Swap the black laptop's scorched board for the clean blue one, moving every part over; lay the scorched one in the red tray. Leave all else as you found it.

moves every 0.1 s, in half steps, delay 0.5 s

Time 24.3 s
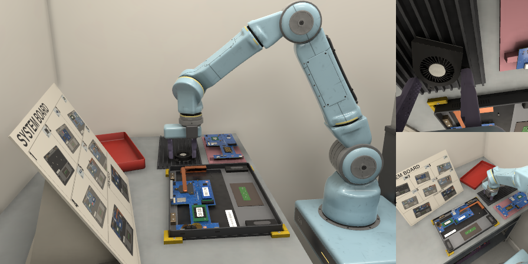C517 R492594496500600500600500508055e562500485

R490500417537500503500
R490502419537500503500
R490506423534500501500
R491508427532500502500
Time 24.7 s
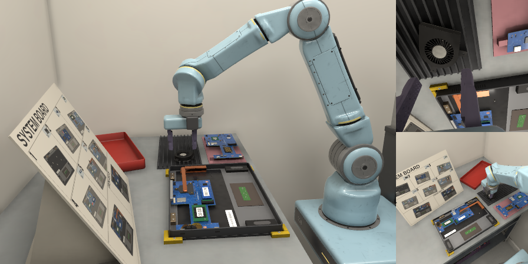C517 R492585491499600508600500508055e566498482

R493508447524500503500
R497506465515500501500
R499504484
hold
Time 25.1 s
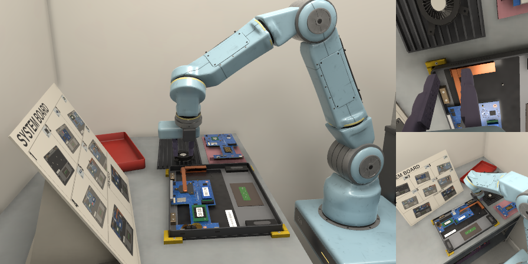C517 R490585476498595531600500508022e565499473

R501500502500500500500
hold
R500502500
R500512500
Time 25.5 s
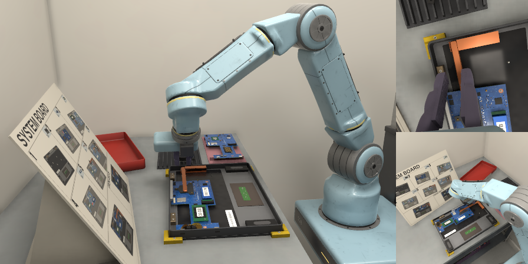C517 R489587465497589546600500508018e561503462

R500522500
R500526500
R500524500
R500518500
R500514500
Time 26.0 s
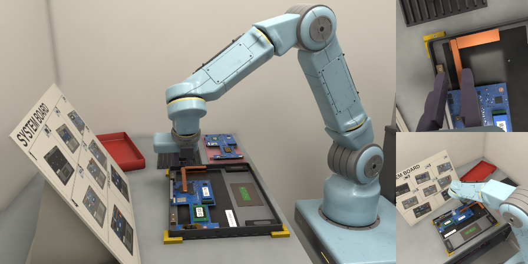C517 R489587465497589546600500508018e561503462

R498508501
R496504501502500499500
hold
hold
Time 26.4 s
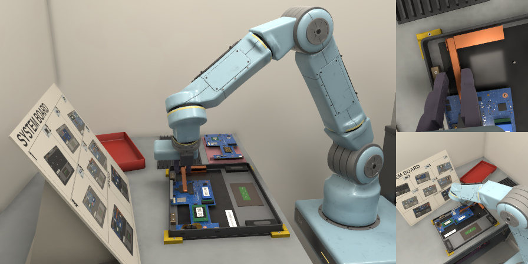C517 R489592465497589546600500508018e559504461

R500498500500500500482
hold
hold
hold
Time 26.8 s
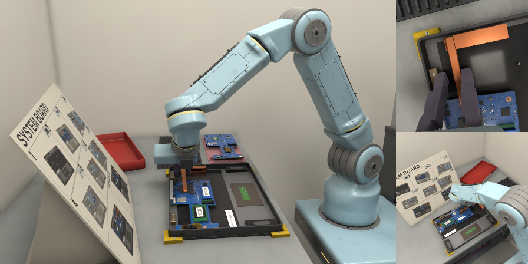C517 R489594465497588547600500508018e558505461

hold
R500496500
R500488500
R500480500
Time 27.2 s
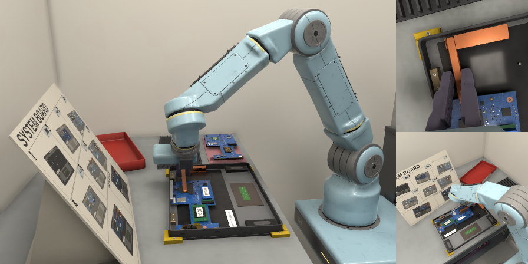C517 R489594465497588547600499508010e558505460

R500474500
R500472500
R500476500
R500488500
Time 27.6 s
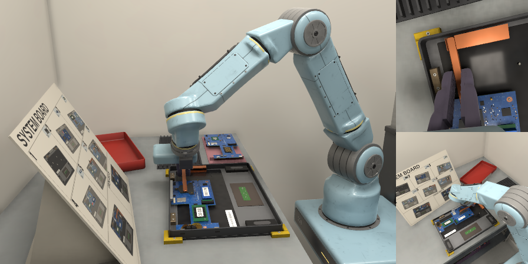C517 R489594465497588547600499508009e558505460

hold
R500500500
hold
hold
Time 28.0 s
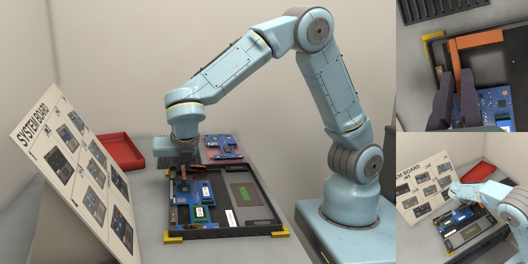C517 R489588465497588547600499508010e560503461

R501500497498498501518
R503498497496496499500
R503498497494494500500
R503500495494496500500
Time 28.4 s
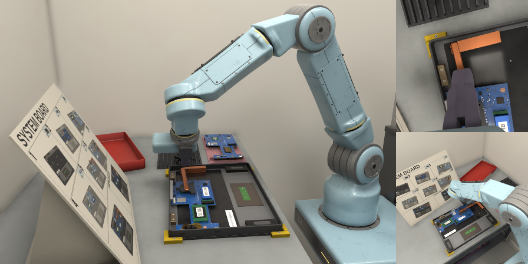C517 R489587465497588547600499508000e560503462

hold
hold
hold
R500512500
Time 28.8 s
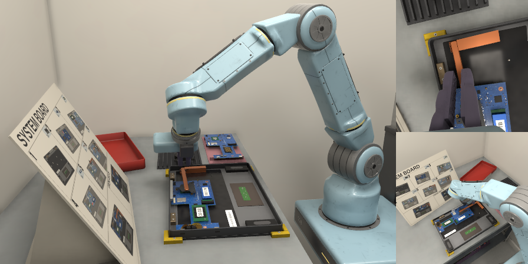C517 R489587464496590544599500511018e562502463

R500522500500498500500
R500526500
R500524500
R498522501
R498516501
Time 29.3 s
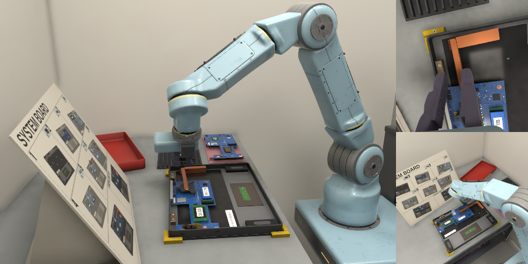C517 R489587464495590543599500511018e562502463

R497508499
R497502499
hold
hold
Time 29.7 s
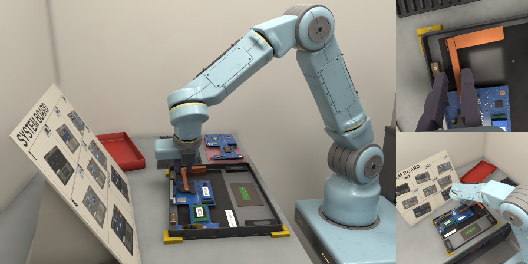C517 R489592464495590543599500512018e559504462

R500500500500500500482
hold
hold
hold
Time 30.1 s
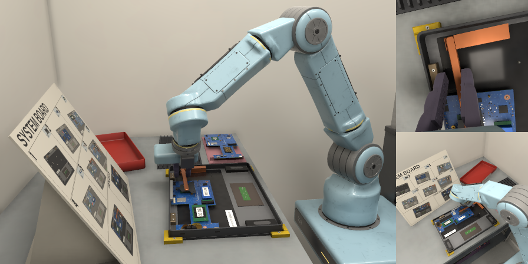C517 R489594464495590543599500512018e559504462

hold
hold
R500498500
R500494500
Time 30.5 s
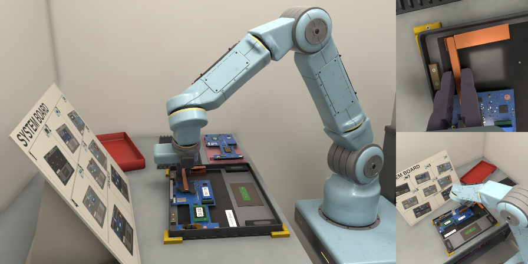C517 R489594464495590543599500512009e559504462

R500488500
R500480500
R500474500
R500472500
R500478500
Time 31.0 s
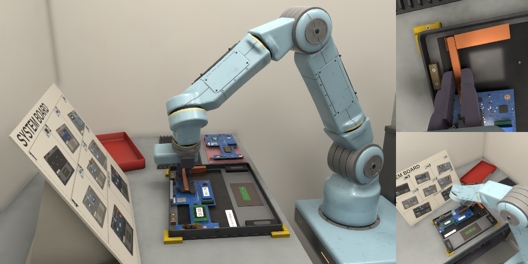C517 R489594464495590543599500512009e559504462

R500486500
hold
hold
hold
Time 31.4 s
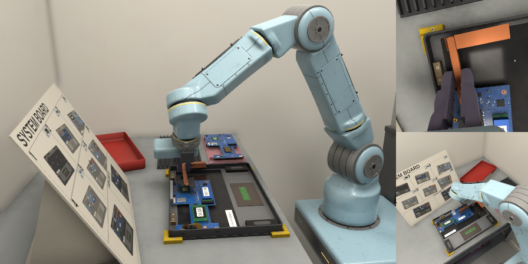C517 R489590464495590543599500512009e560503463

R497500511
R496498527
R491496549503502501500
R485496570
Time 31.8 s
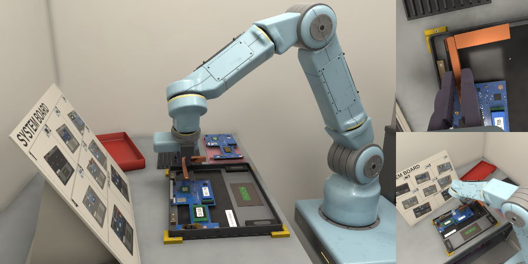C517 R489586464495590543599500512009e562502463

R482496586
R483496594503502501500
R482498599504502501500
R481502597
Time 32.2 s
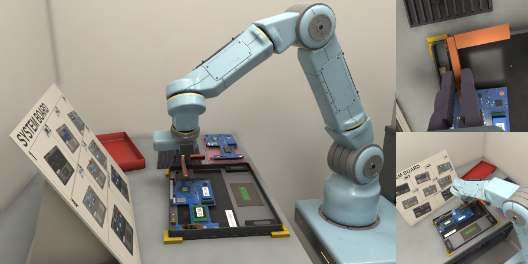C517 R488586470495590544599500511009e561502465

R480502599504500501500
R482502599504502501500
R481504597504502501500
R481504597
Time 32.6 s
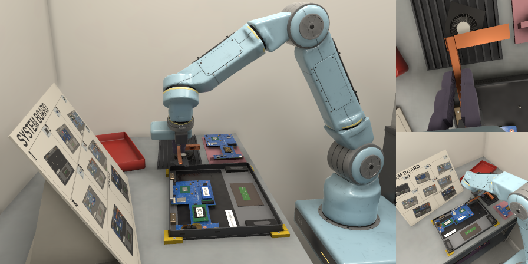C517 R484585487495589545599500510009e560502470

R481504597504500501500
R483504594504502501500
R484512575
R490520554
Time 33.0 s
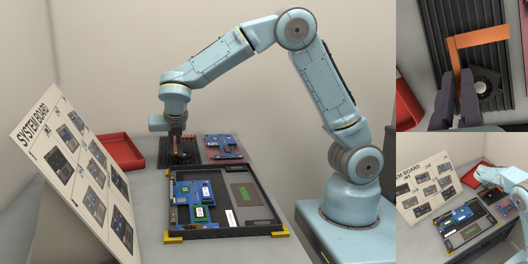C517 R479586512496588548600500509009e555504478

R494528525
R498530507
R499524498502500499500
R500514500
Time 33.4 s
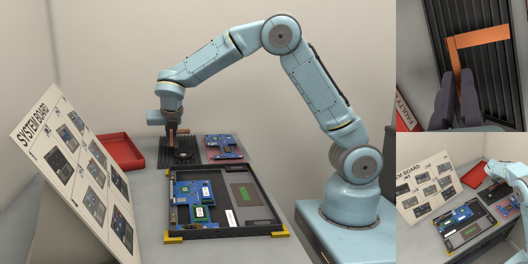C517 R476587530496587550600500508009e551506484

hold
hold
R500500500500500500510
R500500500500500500509
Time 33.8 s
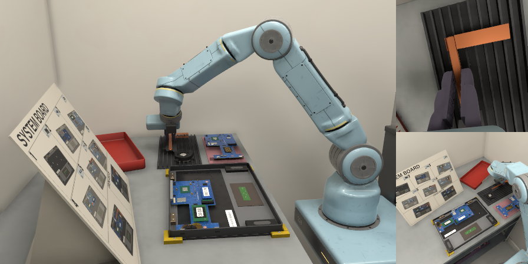C517 R475593535496587550600499508009e546509487

hold
hold
hold
hold
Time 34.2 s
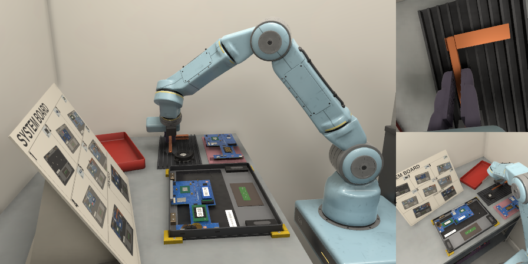C517 R475594535496586550600499508011e545510487

R502492499
R504482499
R504464494
R503454484
R512464452
R519484418500500500531
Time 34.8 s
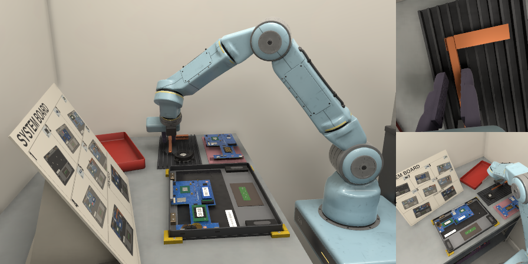C517 R475594535496586550600499508018e545510487

R524496400
R526500399
R526502399497500499500
R526500399
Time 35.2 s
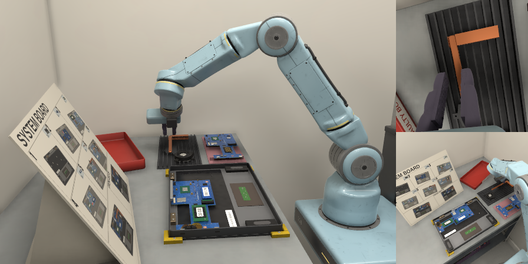C517 R476586532496586550600500508018e549507486

R526500399
R525500397
R525500397
R524502400
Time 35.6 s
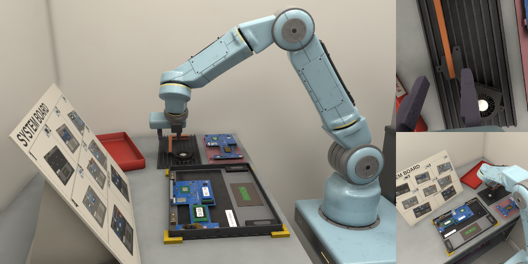C517 R481585511496586550600500509049e556503478

R524500400
R524500400497500499500
R525500397
R524502400e507506458
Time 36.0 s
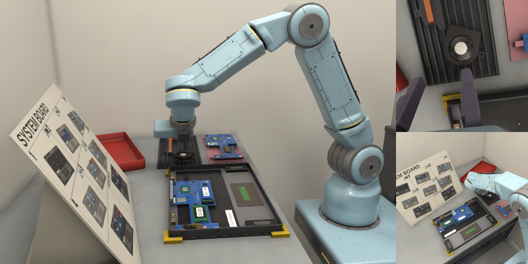C517 R487585488496587550600500509049e561501471

R523502398
R523500398
R523502404
R523506408498500501500
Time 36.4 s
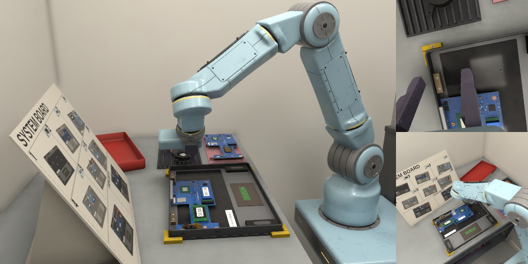C517 R492585466496587549600500509049e563501464

R519508418
R519510429
R514510445
R508506466
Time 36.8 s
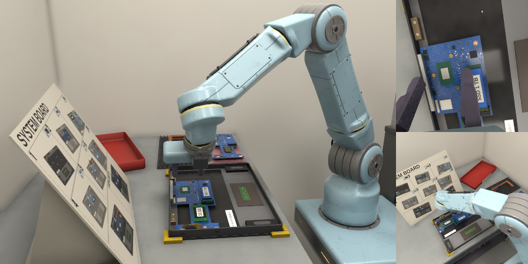C517 R498585443496587549600499509049e564503455

R503502484
R501500496
hold
hold
